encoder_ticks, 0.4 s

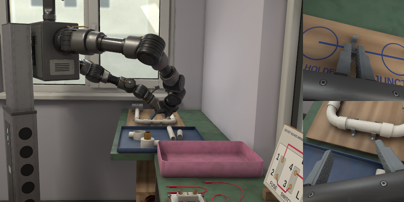R joints 86 62 -125 90 -19 38 -135, 493 -338 78, 7 76 -64, 100 -10 0, 73. L joints 58 -1 -74 39 -14 -16 -117, 773 -39 32, 69 -44 -57, -53 -85 0, 10. Torso joints 747. Base. Camera -471 -1661 437, 56 81 -17, 82 -57 2
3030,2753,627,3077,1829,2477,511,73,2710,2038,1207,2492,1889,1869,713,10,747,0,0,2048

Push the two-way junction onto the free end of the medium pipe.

3058,2864,597,3138,1674,2540,280,73,2710,2040,1207,2494,1888,1866,714,0,746,0,0,2048
